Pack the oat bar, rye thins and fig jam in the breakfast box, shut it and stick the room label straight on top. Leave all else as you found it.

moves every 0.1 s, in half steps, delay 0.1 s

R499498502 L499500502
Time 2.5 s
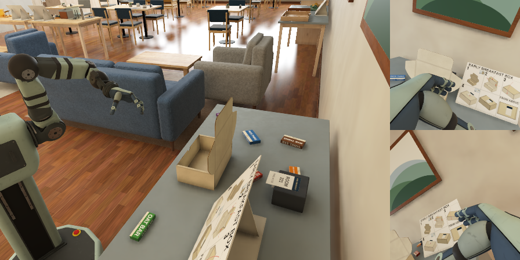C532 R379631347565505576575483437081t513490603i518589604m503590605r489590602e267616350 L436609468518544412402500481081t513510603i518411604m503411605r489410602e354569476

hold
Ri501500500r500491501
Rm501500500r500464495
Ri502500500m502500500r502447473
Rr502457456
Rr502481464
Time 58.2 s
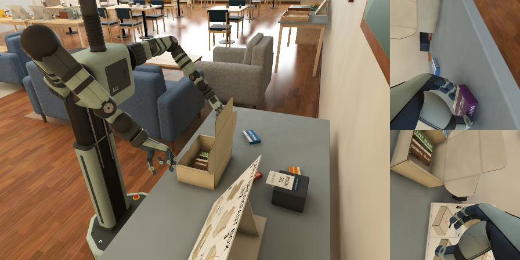C532 R469644425513591460595500530043t513511605i520567605m505567606r492534555e401540429 L534687602553584513475501597037t513488604i520438606m506438605r491466553e463594643

Lr500500498
Lr500500498
L496500502
L497492501m500508498r500500498
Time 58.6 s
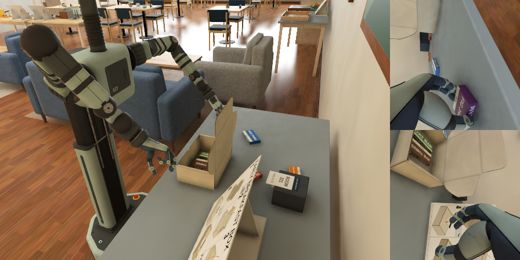C532 R469644425513591460595500530043t513511605i520567605m505567606r492534555e401540429 L534687602553584513476501597037t512488604i519438606m505438605r491466551e463594643

L496482495499500502500
L495464475498500503500t501485498i500510498m500506499r500499498
L490452453496500507500t501487498i500508498m500505499r500499498
L487446425493500510500
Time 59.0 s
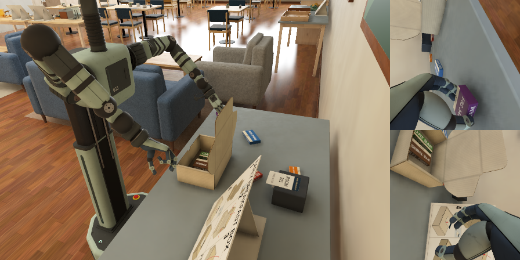C532 R469643426513591460595500530043t513511605i520567605m505567606r492534555e401540429 L533681597550586511475502597037t512488605i520439606m505438605r491465548e459594645

L483448402491500513500i499508498r500499499
L482452390492500512500r500499499
L481456387495500511500e549482470
Re499502502 L479458386495500511500e556482463
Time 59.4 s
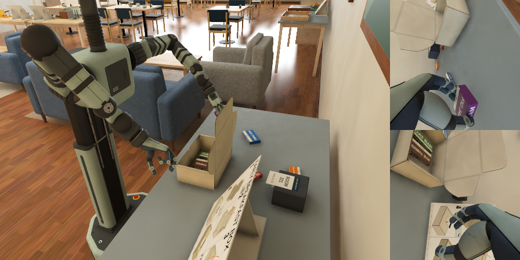C532 R469644425513591460595500530043t513511605i520567605m505567606r492534555e401540430 L529671574542590507475504597037t512488604i520439605m505438605r491464547e466591641

L479458386493498510500t502486498m500506498e561478454
L475462385493498510500m500505498e567476441
L473464384495500511500
L474466387495500511500
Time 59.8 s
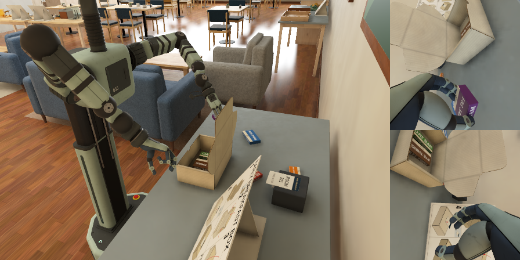C532 R469644426513591460595500530043t513511605i520567605m505567606r492534555e401540429 L525664552536593504474506596037t513488605i520439605m506438605r491464547e476587633

L473466384495498511500
L469470386497498512500
L469472384497498512500e551474397
L469474384497498512500e543480392
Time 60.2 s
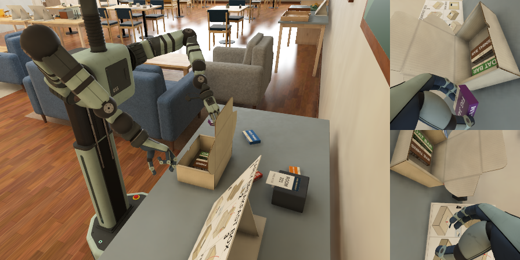C532 R469644425513591460595500530043t513511605i520567605m505567606r492534555e401540430 L519658527528596502472506596037t513488605i520439605m506438605r491464547e489580615

L469478384497496512500e534484386
L469480384497496512500
L469484384498496513500
L470488382497496515500
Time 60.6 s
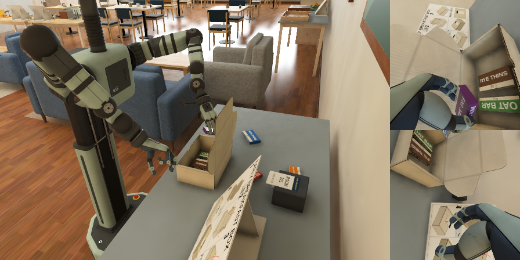C532 R469644425513591460595500530043t513511605i520567605m505567606r492534555e401540430 L511653498517599500469505595037t513488605i520439605m506438605r491464547e497575584

L473492384497494515500e498508386
L476498391499494516500e491516394
L479504405499494516500e486522405
L486508434498494513500
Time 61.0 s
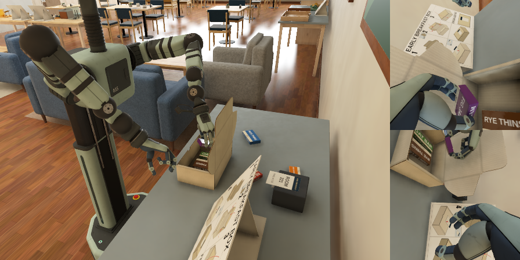C532 R469644425513591460595500530043t513511605i520567605m505567606r492534555e401540430 L506653474505600500464501593037t513488605i520439605m506438605r491464547e495577562

L491506458498496511500
L495504485
hold
hold
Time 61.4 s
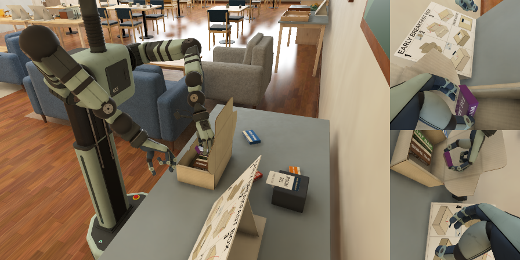C532 R469644425513591460595500530043t513511605i520567605m505567606r492534555e400540430 L505654468500600500463500593037t513488605i520439605m506438605r491464547e494579556

hold
L499498502
hold
L499498504
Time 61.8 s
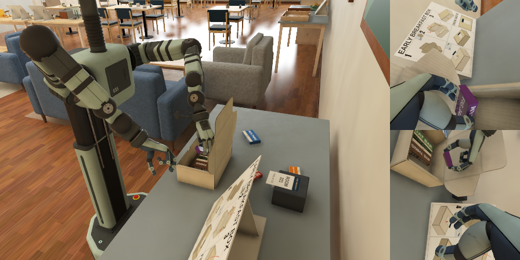C532 R469644425513591460595500530043t513511605i520567605m505567606r492534555e400540430 L505654468500600500463500593037t513488605i520439605m506438605r491464547e494579556

hold
hold
hold
hold
L501510503
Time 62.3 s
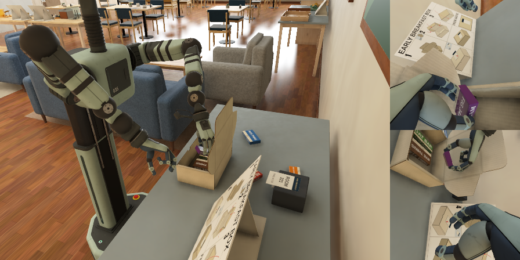C532 R469644425513591460595500530043t513511605i520567605m505567606r492534555e400540430 L505654469500600500463500593037t513488605i520439605m506438605r491464547e494579556

L501524503
L499544502
L499562502
L499572502
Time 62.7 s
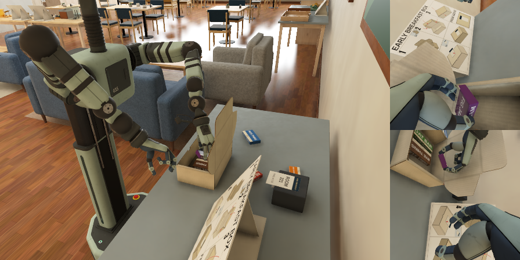C532 R469644425513591460595500530043t513511605i520567605m505567606r492534555e400540430 L505664469500600500463500593037t513488605i520439605m506438605r491464547e494585555

L499574502
L499568502e495554489
L499558502
L496550502
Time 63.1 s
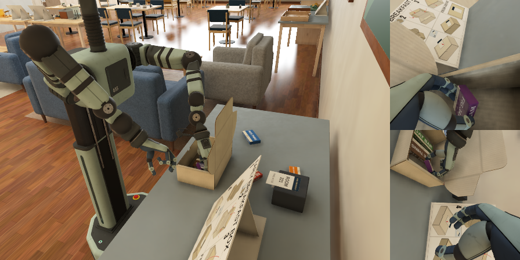C532 R469644425513591460595500530043t513511605i520567605m505567606r492534555e401539429 L505679468500600500463500593037t513488605i520439605m506438605r491464547e493595552

L493540503
L493526500
L496518502t501490499i499506499m500504499
L499514504t500496500i500502500m500501500
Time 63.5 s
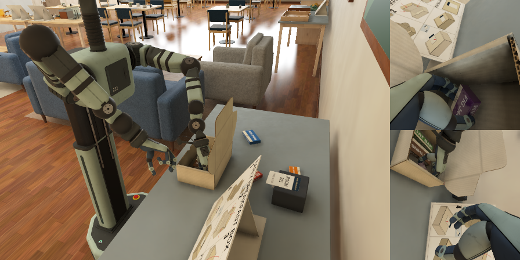C532 R468644425513591460595500530043t513511605i520567605m505567606r492534555e401539429 L504685468500600500463500593038t514489605i520439605m506438604r491464547e492599551

L499506502t499500500i500499500m500499500
Lt499501500
L498496503i500499500m500499500
L498494503t500501500i500499500m500499500
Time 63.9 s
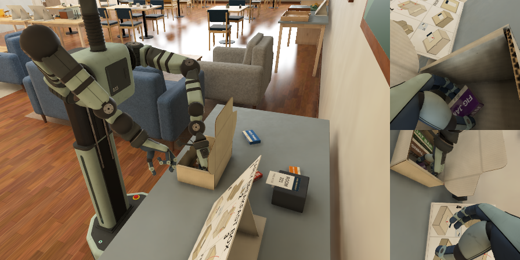C532 R469644425513591460595500530043t513511605i520567605m505567606r492534555e401539429 L504686468500600500463500593041t513490605i520437606m506437605r491464547e492600551

L499492502t500503500i500497500m500497500
Lt500505500i500492500m500493501r500501502
L499496502t500504500r500501504
Lt500501500r500501504
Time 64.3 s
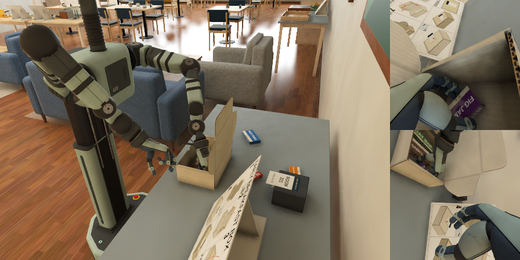C532 R469644425513591460595500530043t513511605i520567605m505567606r492534555e401539429 L504686468500600500463500593049t513494605i520432606m506432605r491465548e492600551

Lt500498500m500498500r500501505
Lr500501504
Lr500501504
Rt500498500i500502501m500502500 L499496504r500500502
